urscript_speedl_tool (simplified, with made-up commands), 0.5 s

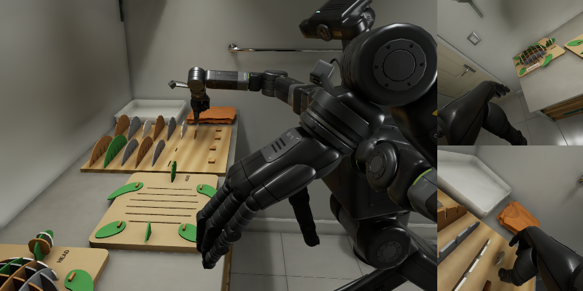R -99 483 1509, 0 100 1, 5 -1 100, 35, tips 15 12 124, 15 81 125, 7 44 74, -10 40 66, -21 39 60. L 45 252 335, 0 100 0, 100 0 10, 96, tips 15 12 123, 21 -106 124, 4 -106 125, -13 -107 122, -28 -104 102. Base. Camera 1362, 0 38 93, 100 1 0

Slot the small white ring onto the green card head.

right: speedl(in_tool([0.000, 0.011, 0.013, 0.00, 0.00, 0.04]), a=5)
right: rq_move(162)
right: set_thumb([0.000, 0.000, 0.000])
right: set_index([0.000, 0.000, 0.000])
right: set_middle([0.000, 0.000, 0.000])
right: set_ring([0.000, 0.000, 0.000])
right: set_little([0.000, 0.000, 0.000])
left: speedl(in_tool([0.000, 0.000, 0.000, 0.00, 0.00, 0.00]), a=5)
left: rq_move(0)
left: set_thumb([0.000, 0.000, 0.000])
left: set_index([0.000, 0.000, 0.000])
left: set_middle([0.000, 0.000, 0.000])
left: set_ring([0.000, 0.000, 0.000])
left: set_little([0.000, 0.000, 0.000])
set_base([0.000, 0.000, 0.000])
